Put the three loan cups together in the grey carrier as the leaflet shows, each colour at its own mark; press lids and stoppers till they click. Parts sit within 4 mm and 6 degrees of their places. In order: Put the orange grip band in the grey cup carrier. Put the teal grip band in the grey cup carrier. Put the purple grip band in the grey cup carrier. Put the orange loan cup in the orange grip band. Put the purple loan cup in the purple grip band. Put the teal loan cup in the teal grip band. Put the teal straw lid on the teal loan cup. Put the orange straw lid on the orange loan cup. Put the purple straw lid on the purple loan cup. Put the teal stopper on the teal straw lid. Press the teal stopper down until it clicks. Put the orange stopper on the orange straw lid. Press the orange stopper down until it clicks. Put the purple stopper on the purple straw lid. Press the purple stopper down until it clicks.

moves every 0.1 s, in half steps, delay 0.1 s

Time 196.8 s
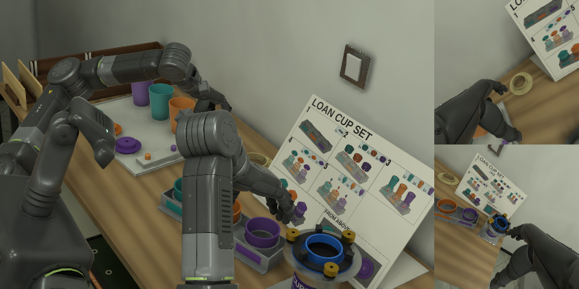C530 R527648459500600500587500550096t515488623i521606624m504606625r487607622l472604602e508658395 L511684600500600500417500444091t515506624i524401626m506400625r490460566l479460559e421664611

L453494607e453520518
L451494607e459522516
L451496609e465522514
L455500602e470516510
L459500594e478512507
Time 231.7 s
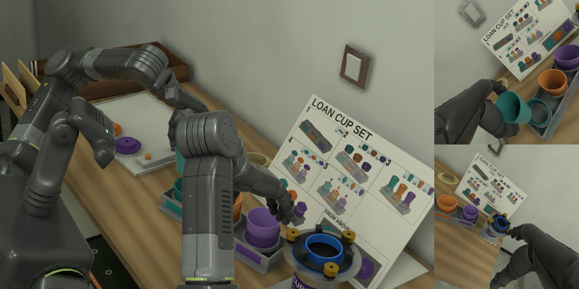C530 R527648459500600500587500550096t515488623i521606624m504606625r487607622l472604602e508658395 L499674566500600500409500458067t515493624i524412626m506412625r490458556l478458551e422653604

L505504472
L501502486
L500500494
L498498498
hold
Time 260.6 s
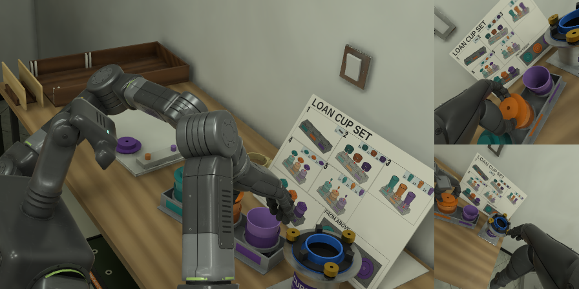C530 R527648459500600500587500550096t515488623i521606624m504606625r487607622l472604602e508658395 L522688539500600500409500458045t514483624i524423625m506423625r489457556l478458551e450656588

L498512502t503480496
L498512502
L498514500
L498518500
L498524500
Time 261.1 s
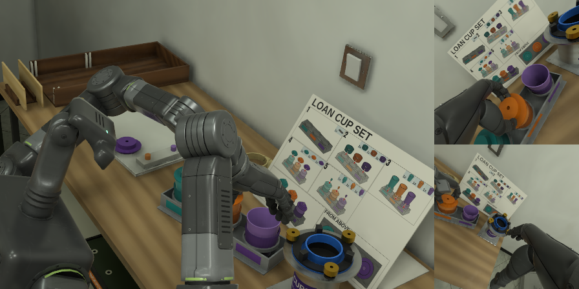C530 R527648459500600500587500550096t515488623i521606624m504606625r487607622l472604602e508658395 L522690539501600500409501458045t515483624i524423625m506423625r489457556l478458551e450658589

L498526500
L498528500
hold
hold
L498512500t501489498i499505499m500505499
L496500500t500499500i500499500m500500501
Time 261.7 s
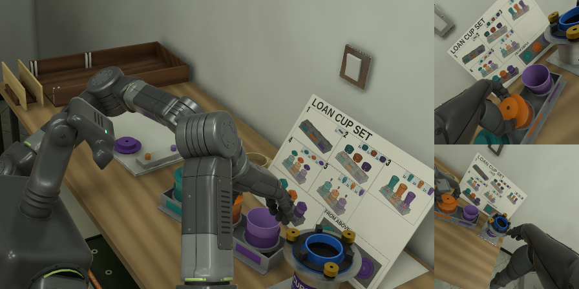C530 R527648459500600500587500550096t515488623i521606624m504606625r487607622l472604602e508658395 L522690539501600499409501458045t515483624i524423625m506423625r489457556l478458551e450658589

L496496500t500501500m500499500
Lt500501500i500498500m500498500
Lt500501500i500498500m500497500
L496492500t500502500i500497500m500497500
L498474500t500508500i500493500m500492500r500502503l501501503
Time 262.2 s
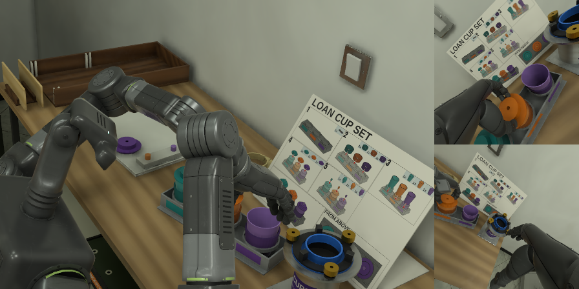C530 R527648459500600500587500550096t515488623i521606624m504606625r487607622l472604602e508658395 L522690539500600500409500459050t514485624i524421625m506421625r489457556l478458551e450658589

L494458502t500507500m500494500r501503504l500501503
L481454519r500502506l501502506
L466464538i499499500e465488524
L453478556t501500500r500500502l500500503e450498543
L445490565r500500502l500500502e445508551
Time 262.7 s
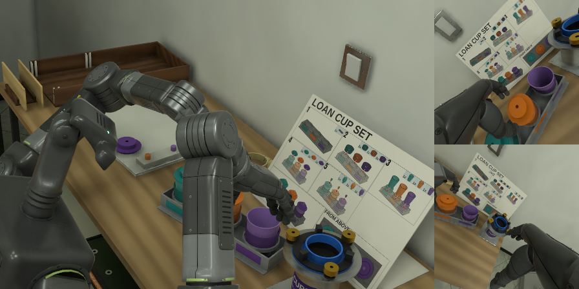C530 R527648459500600500587500550096t515488623i521606624m504606625r487607622l472604602e508658395 L520682541500600500409500459064t514493624i524414625m506414625r490460562l478460556e447655590

L441500569r500500502e443518555
L443502565r500500502e443520551
L445506563r500500502l501500501e442522547
L447508563e442522541
L447508563
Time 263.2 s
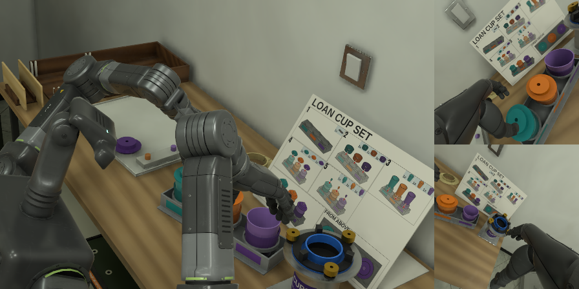C530 R527648459500600500587500550096t515488623i521606624m504606625r487607622l472604602e508658395 L506681559500600500409500458064t515492624i523414625m506414625r490460565l479461559e431659604

L443508565
L436510573
L430514582
L426518588
L424518590e403546525
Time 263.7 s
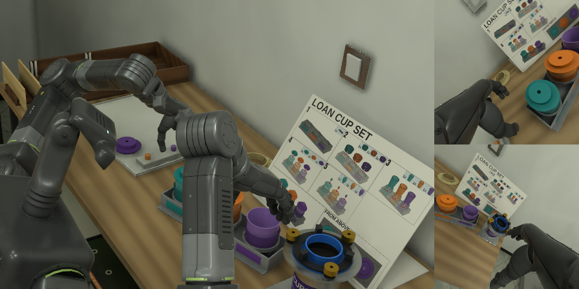C530 R527648459500600500587500550096t515488623i521606624m504606625r487607622l472604602e508658395 L493684575500600500409500459064t515492624i523414625m506414625r490460566l479461559e413667614

L424520588e401546517
L424520588e402546509
L426522588
L426526588
L430530582
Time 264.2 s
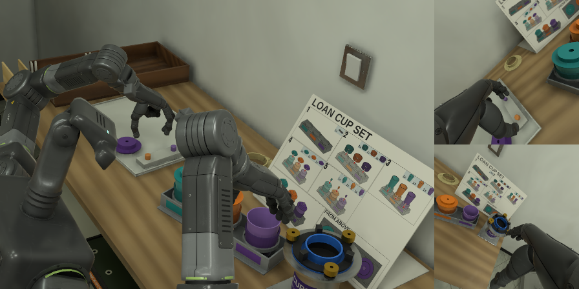C530 R527648459500600500587500550096t515488623i521606624m504606625r487607622l472604602e508658395 L474689598500600500409500459064t515492624i523414625m506414625r490460566l479461559e387680619

L438532573
L447530561
L458528548
L472522531
L481516519
